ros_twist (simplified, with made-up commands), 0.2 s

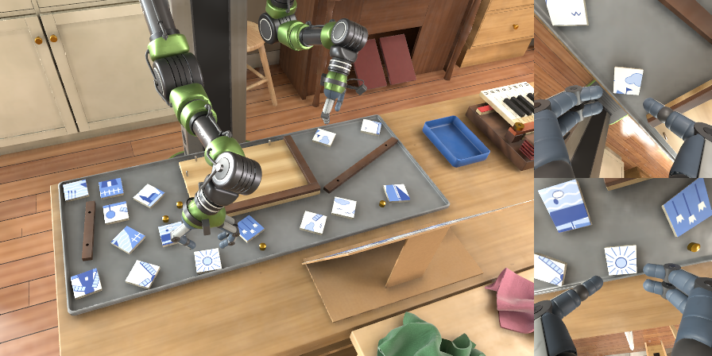R 686 -222 835, 0 1 -100, 13 99 1, 50, tips 0 -34 131, 12 33 133, -12 33 133. L 372 234 851, 0 1 -100, 73 -68 -1, 50, tips 0 34 131, 12 -33 132, -12 -33 132. Base. Camera 1275 -333 1704, -63 26 -73, 35 94 4

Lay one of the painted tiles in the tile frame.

right_twist: {linear: {x: 0.004, y: 0.001, z: -0.157}, angular: {x: -0.01, y: -0.02, z: -0.02}}
right_gripper: {position: 0.051}
right_thumb: {thumb_x: 0.000, thumb_y: 0.000, thumb_z: 0.000}
right_index: {index_x: 0.000, index_y: 0.000, index_z: 0.000}
right_middle: {middle_x: 0.000, middle_y: 0.000, middle_z: 0.000}
left_twist: {linear: {x: 0.011, y: 0.003, z: -0.054}, angular: {x: 0.00, y: 0.00, z: -0.02}}
left_gripper: {position: 0.050}
left_thumb: {thumb_x: 0.000, thumb_y: 0.000, thumb_z: 0.000}
left_index: {index_x: 0.000, index_y: 0.000, index_z: 0.000}
left_middle: {middle_x: 0.000, middle_y: 0.000, middle_z: 0.000}
cmd_vel: {linear: {x: 0.000, y: 0.000}, angular: {z: 0.00}}
